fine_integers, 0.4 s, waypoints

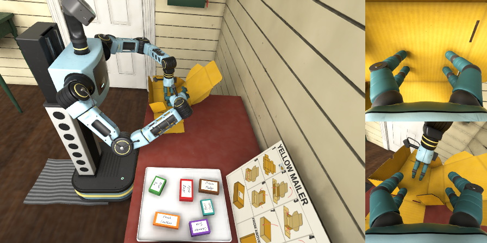R 486 -10 927, -12 93 -34, 91 24 34, 85, tips 18 -51 131, 19 50 132, -19 50 132, -19 -50 132. L 447 165 797, 0 0 -100, -9 100 0, 72, tips 19 44 131, 19 -44 131, -19 -44 131, -19 44 131. Base. Camera 438 -902 1594, 8 71 -69, 100 -4 8
48612,-966,92677,-10810,-18203,-11633,8502,1847,-5110,13134,1857,5012,13156,-1857,5040,13175,-1857,-5028,13155,44660,16477,79655,-1419,31371,-33,7214,1851,4403,13082,1857,-4431,13098,-1857,-4395,13101,-1857,4441,13077,0,0,0

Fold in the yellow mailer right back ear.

50274,1285,92078,-12062,-14603,-10537,9868,1846,-5840,13087,1857,5834,13111,-1857,5830,13081,-1857,-5840,13110,44612,16572,78810,-1414,31402,-15,6960,1940,4574,13134,1857,-4053,13136,-1857,-4452,13129,-1857,4262,13090,0,1,1
